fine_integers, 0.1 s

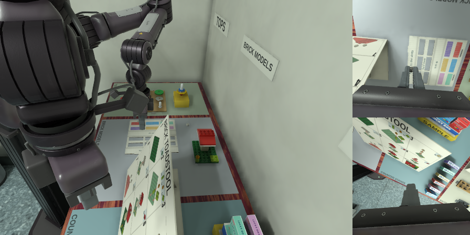R 515 -200 360, 0 0 -100, 91 -42 0, 0. L 319 200 143, 0 -1 -100, -52 85 0, 8. Base. Camera 699 -300 642, -34 73 -59, 89 45 4
51519,-19971,36030,26399,16965,-33,0,31936,20012,14301,8497,-30221,88,777,0,0,0

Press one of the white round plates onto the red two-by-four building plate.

51519,-19971,36036,26392,16961,-29,102,35474,24785,14804,8521,-30267,-22,0,-20,1,-1
